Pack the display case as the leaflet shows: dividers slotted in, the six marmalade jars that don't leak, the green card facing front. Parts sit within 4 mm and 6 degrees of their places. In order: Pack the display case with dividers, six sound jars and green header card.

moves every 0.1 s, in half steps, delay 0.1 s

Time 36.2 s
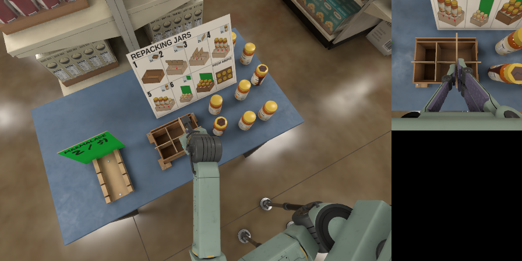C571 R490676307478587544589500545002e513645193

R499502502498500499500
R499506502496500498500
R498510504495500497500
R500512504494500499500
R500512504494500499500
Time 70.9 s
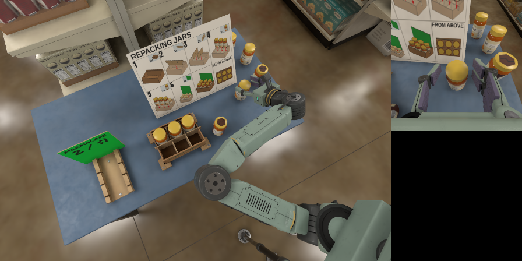C571 R551680365457559569585500553068e509647263

hold
hold
hold
hold
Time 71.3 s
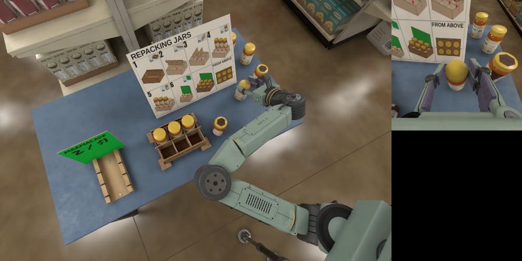C571 R551680365457559569585500553050e509647263

hold
hold
R500490500
R500474500
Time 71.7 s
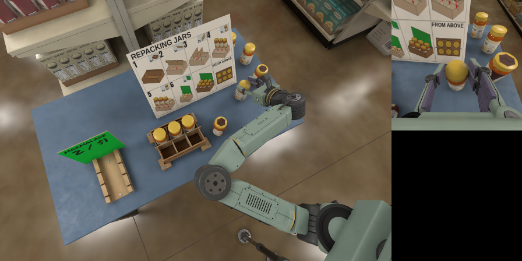C571 R551680365457559569585500553050e509647263

R498442499503496499500
R497408496502490501500
R496388495500484500500
R495378493500480500500
